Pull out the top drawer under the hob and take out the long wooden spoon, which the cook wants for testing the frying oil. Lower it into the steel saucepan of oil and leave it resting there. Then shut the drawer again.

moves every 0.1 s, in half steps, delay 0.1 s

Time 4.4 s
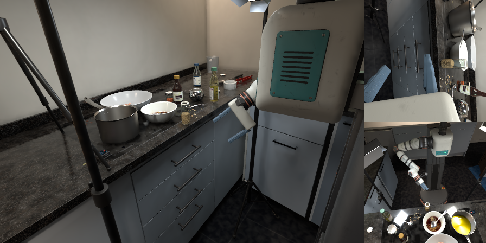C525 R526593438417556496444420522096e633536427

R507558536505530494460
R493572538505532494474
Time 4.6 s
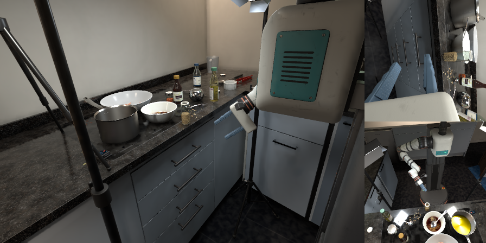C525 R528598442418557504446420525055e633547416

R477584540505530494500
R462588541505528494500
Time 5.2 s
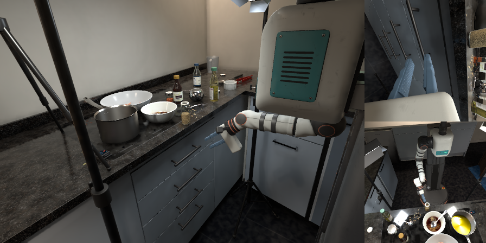C525 R517625455425559530452420536029e601576389

R446554529
R456544526501504498500
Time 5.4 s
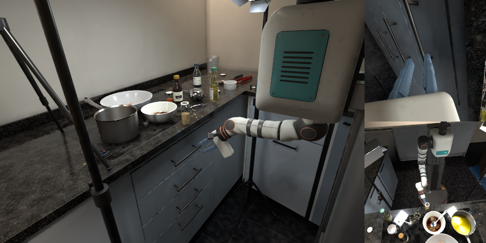C525 R510633459427560532452421538029e591579391

R465536521
R474530516
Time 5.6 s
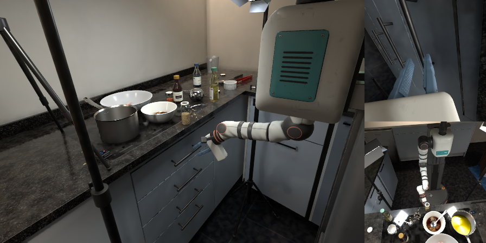C525 R504638461427560533452421538029e583579394

R483524512
R492514507
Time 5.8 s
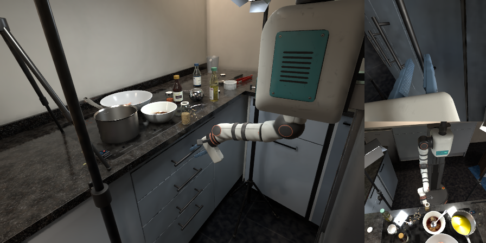C525 R501641463427560534452421538029e579579396

hold
hold
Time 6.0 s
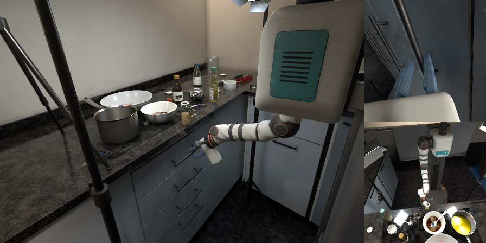C525 R499643464427560534452421538029e577579398

R502500499500500500471
hold
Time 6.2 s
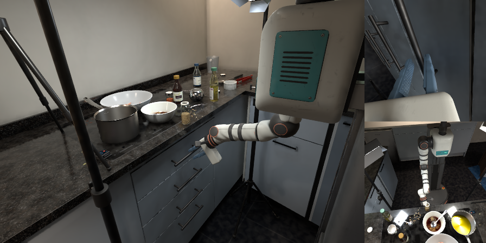C525 R499643464428560534452421538029e577579398

hold
hold
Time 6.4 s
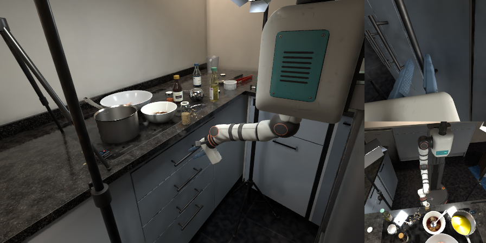C525 R499643464427560534452421538026e577579398

hold
hold
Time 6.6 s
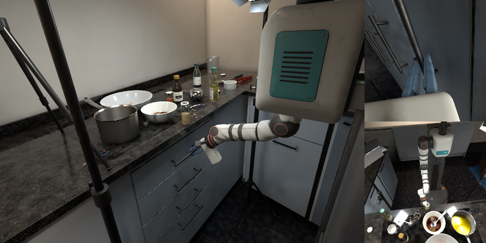C525 R499643464427560534452421538011e577579398

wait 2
R515502487499500496500
R530502474496500495500
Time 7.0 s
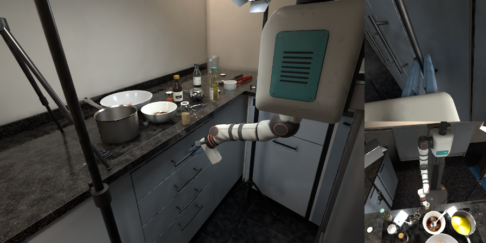C525 R499643464427560534452421538011e577579398

R543502464494498494500
R553502455491498492500
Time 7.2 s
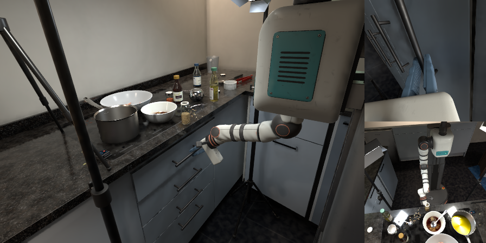C525 R501643463428561533452421539011e579579396

R565504447491498490500
R571504443490498488500
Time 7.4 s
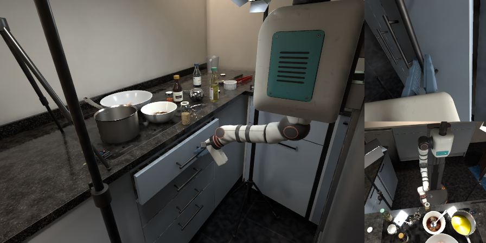C525 R507643458429564531449424540011e585579392

R574504440488498487500
R574504440488500487500
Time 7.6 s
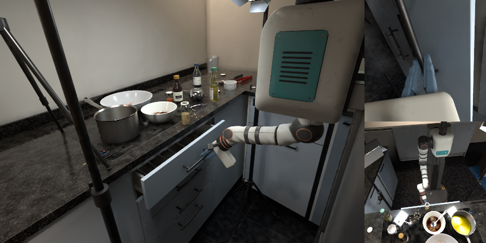C525 R515644451432567528446428543011e591579387

R574504440490500486500
R576504439490500486500
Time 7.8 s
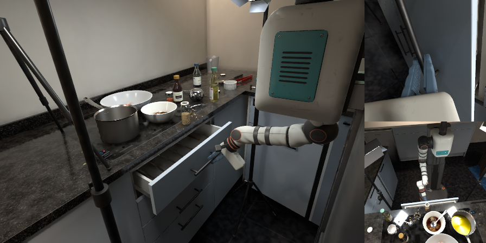C525 R523644445435572525443432546012e598577382

R578504439487500485500
R578504439487500483500
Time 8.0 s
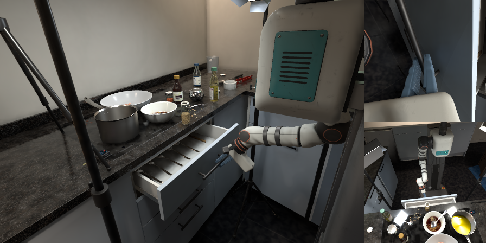C525 R532644438439576522439437548011e604574377

R578504439488500481500
R579504438486500481500
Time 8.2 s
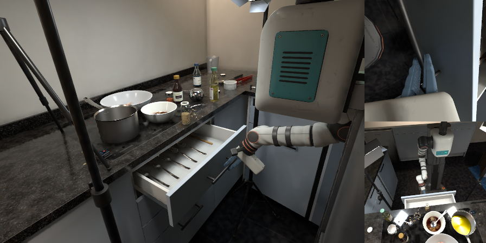C525 R540644431443580518436443551011e610571374

R581506438485500479500
R581506438485500479500
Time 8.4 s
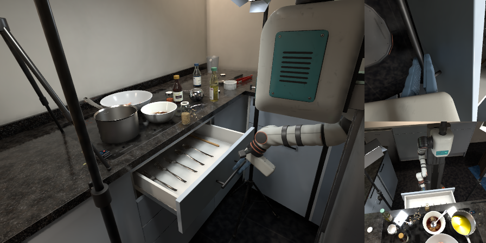C525 R548645424449585515432450554012e614567370

R581506438485500477500
R583506435482500476500
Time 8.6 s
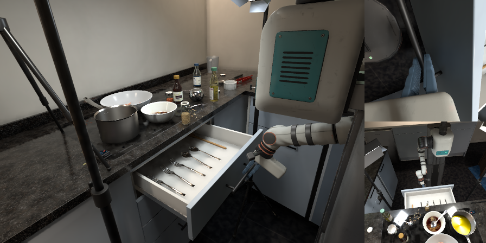C525 R557645418455589510429457556011e619562366

R583506435482500476500
R581506438482500476500
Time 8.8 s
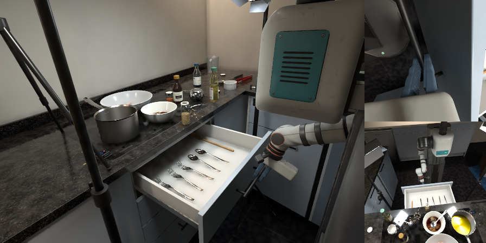C525 R566645411462592505426467559011e622558363

R568506448485500479500
R551506462489500485500
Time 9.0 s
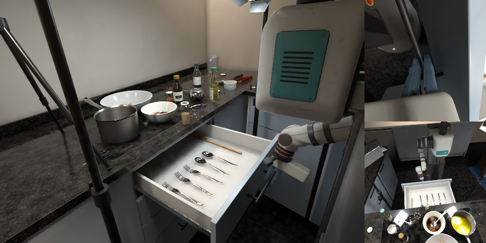C525 R574645404470595499424476561011e625554361

R528504481493500492500
hold
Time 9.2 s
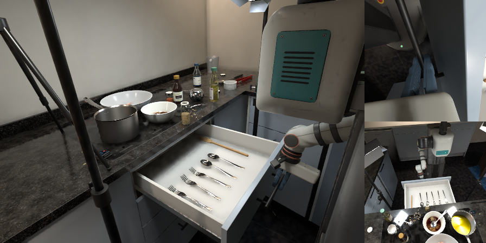C525 R580645399474597496423482562011e626551360

R502504501
hold
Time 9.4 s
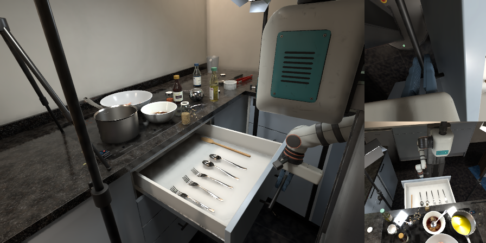C525 R581645398475597495423484562011e627550360

R502504501499500496512
hold
hold
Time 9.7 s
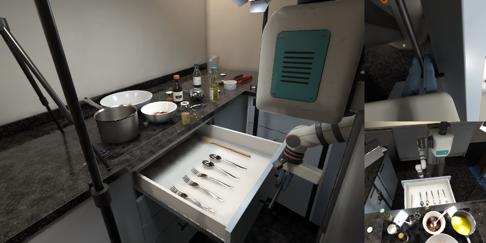C525 R581645398476597495423484562011e626550359

hold
R502500499
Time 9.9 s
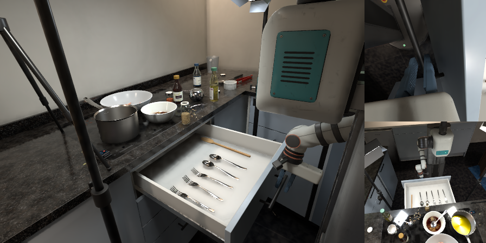C525 R581646399476597494423485562024e626551359

R501482498493498492500
R503462495489496485500
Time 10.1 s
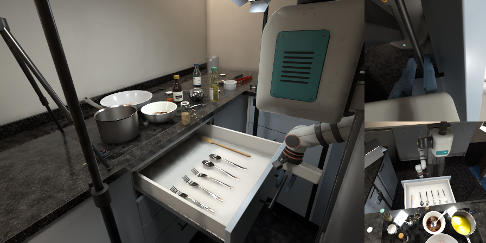C525 R581646399476597494423485562023e626551360

R507448496485496479500
R510442497480498475500
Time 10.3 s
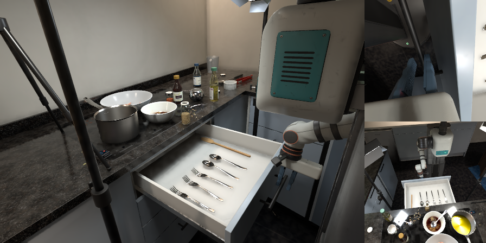C525 R582642398482598490421492561023e626551360

R507446502475500474500
R507454508472502475500
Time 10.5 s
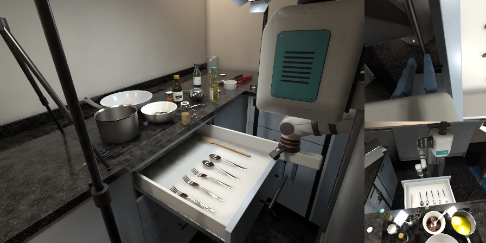C525 R583635398492598483421504561023e627551362

R504462513470506478500
R503466518472508477500
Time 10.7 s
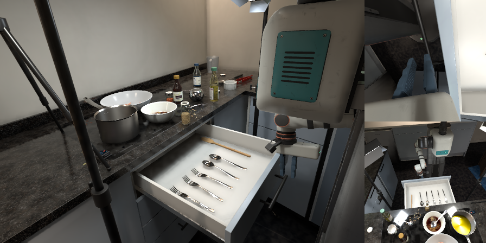C525 R584630399501596473422518560024e630554370

R498466521473512479500
R492466521476516482500
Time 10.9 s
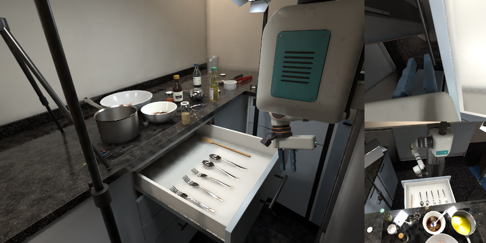C525 R585626401508592463426531560023e633555384

R483464526481520485500
R474466531486526490500
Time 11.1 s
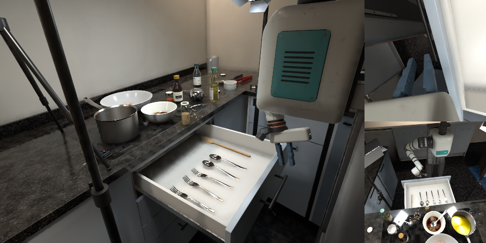C525 R585622403512588454433541561023e636550402

R462480541493532496500
R452496550499536502500
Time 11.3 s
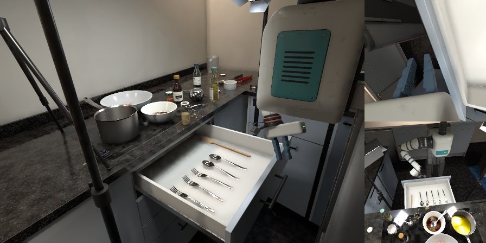C525 R583618407512585449441547565024e635539422

R450510557504536507500
R457518557507536510500
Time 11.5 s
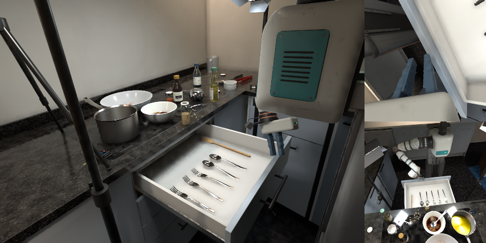C525 R578618412505585447450548572024e630531433

R462524555510536512500
R467528558512534513500
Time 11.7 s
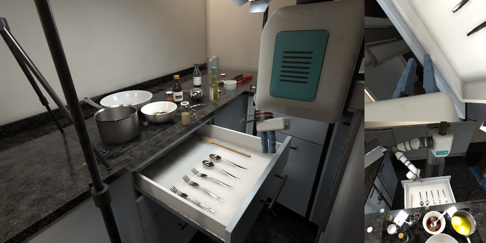C525 R573620419495586450459544580023e629530435

R469528557513534515500
R473528554513534515500
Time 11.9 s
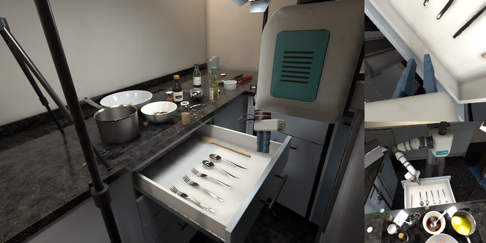C525 R570622425485588454468539586023e629531434

R475528554515532514500
R476526553515532514500
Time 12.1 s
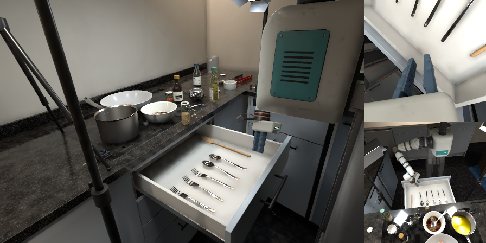C525 R567626431475589461477534591023e630533432

R480524552515534514500
R482522551515534514500
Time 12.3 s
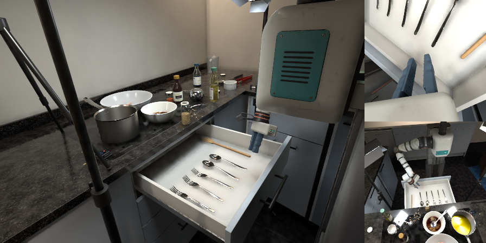C525 R565628437466589469487528595023e631537429

R482520551515532516500
R484520551515532516500
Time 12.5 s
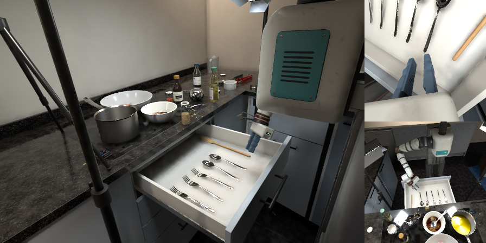C525 R563631443458588478498523597023e632540426

R486518550515532514500
R486516550515532514500
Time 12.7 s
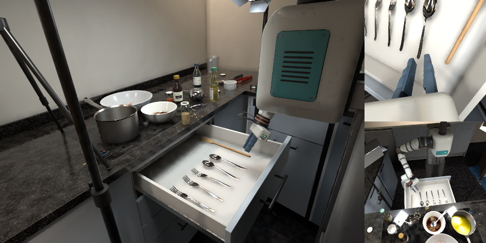C525 R562633448451586488508518598024e632544422

R487516548515532516500
R489514547515532516500
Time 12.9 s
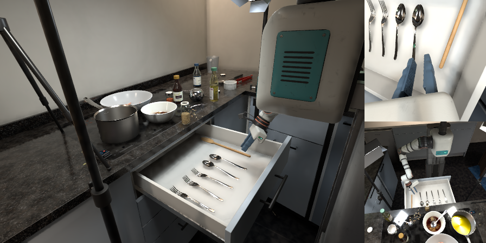C525 R560635454445584499519514597024e631548418

R491514547515532516500
R491512547515532516500
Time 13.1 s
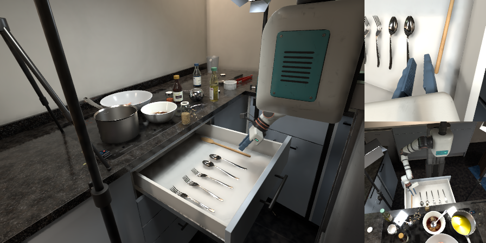C525 R559637459441580510530510595023e630552414

R491512547513532517500
R491512545513530517500
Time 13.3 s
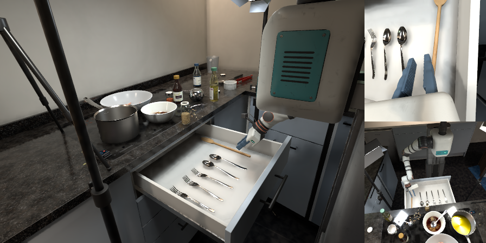C525 R558638464438575522540507591023e628556410

R491510538512526513500
R494506529510522512500
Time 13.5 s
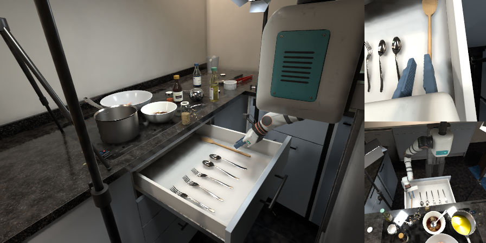C525 R557640469436570532550506586023e625560407

R496502516506514506500
R497502505
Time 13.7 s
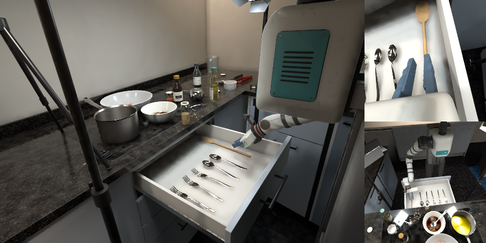C525 R557640473436566540557506582023e623563405

R499500502502502501500
hold
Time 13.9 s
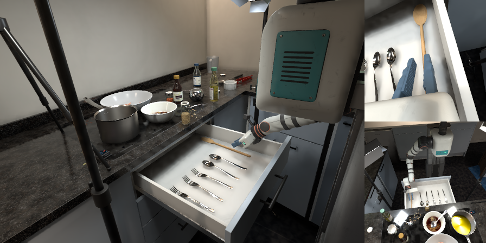C525 R557641473437565542559505581023e622564405

R498500499
hold
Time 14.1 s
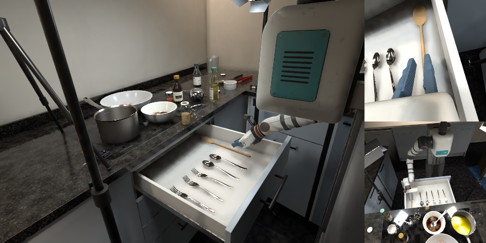C525 R557641474436565542559505581023e622564404

R498500499
R492512502499500498500
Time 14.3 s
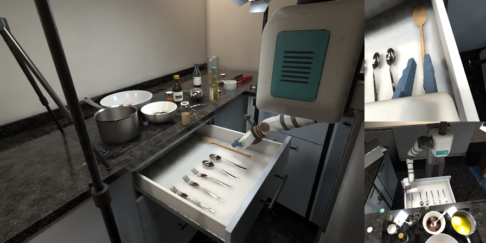C525 R557641474436564542559505581023e622564404

R487524506499502498500
R485528507
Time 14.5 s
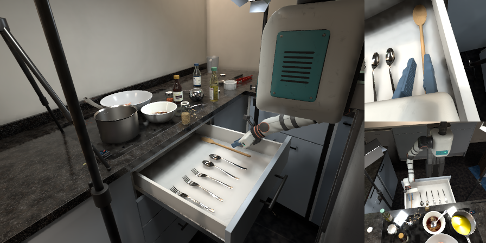C525 R556642474437565542559505581023e620565404

R487526506501502498500
R489524505501502498500
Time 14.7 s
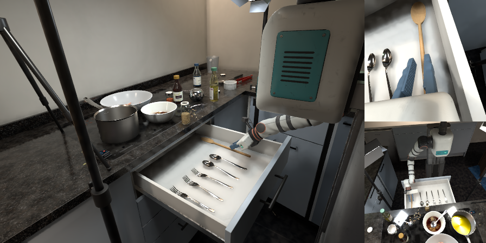C525 R555645475437565543560505580023e617568405

R490520503499502498500
R494510502
